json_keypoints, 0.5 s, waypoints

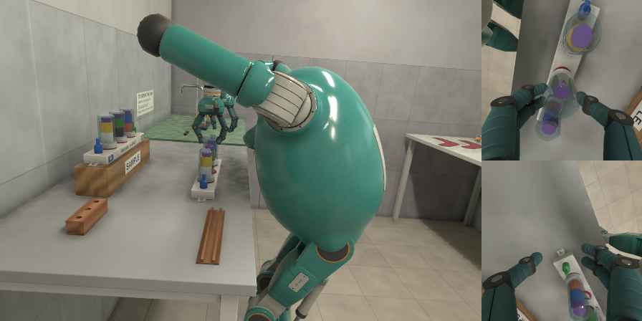R 362 -280 152, 0 0 -100, -99 15 0, 60, tips 0 -39 145, 12 38 147, -12 38 147. L 328 -34 151, 0 0 -100, 87 50 0, 42, tips 0 29 145, 12 -29 146, -12 -30 147. Base. Camera -35 958 386, 23 -93 -28, -96 -26 7
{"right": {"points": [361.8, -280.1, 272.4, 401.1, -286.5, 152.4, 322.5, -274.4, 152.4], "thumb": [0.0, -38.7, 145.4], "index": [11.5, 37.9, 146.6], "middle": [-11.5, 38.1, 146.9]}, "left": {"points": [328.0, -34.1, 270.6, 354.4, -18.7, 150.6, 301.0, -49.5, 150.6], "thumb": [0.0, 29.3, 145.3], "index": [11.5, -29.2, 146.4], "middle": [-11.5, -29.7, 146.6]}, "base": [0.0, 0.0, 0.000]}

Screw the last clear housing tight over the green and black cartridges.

{"right": {"points": [362.3, -281.0, 272.4, 401.5, -286.6, 152.2, 322.0, -274.4, 152.7], "thumb": [0.0, -38.2, 145.5], "index": [11.5, 37.6, 146.7], "middle": [-11.5, 38.7, 147.0]}, "left": {"points": [327.6, -34.0, 249.7, 348.1, -22.2, 129.7, 306.9, -46.0, 129.8], "thumb": [0.0, 11.8, 140.4], "index": [11.5, -14.5, 143.1], "middle": [-11.5, -14.9, 143.3]}, "base": [0.1, -0.4, 0.000]}
